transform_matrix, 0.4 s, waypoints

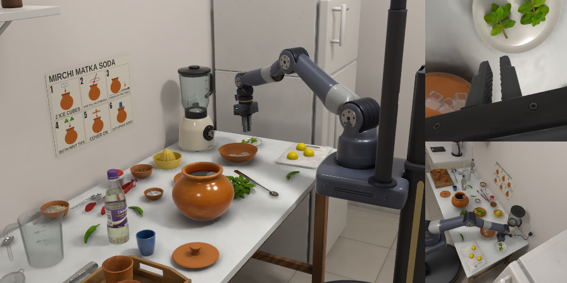R 625 -274 91, -8 5 -100, -36 -93 -1, 13. Base. Camera -329 1737 817, 46 -82 -33, -87 -48 -3
matrix: 0.928 -0.364 -0.077 0.625 -0.362 -0.931 0.046 -0.274 -0.088 -0.014 -0.996 0.091; gripper: 0.013
base: 0.000 0.000 0.000

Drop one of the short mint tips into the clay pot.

matrix: 0.933 -0.353 -0.069 0.633 -0.352 -0.935 0.033 -0.295 -0.076 -0.006 -0.997 0.062
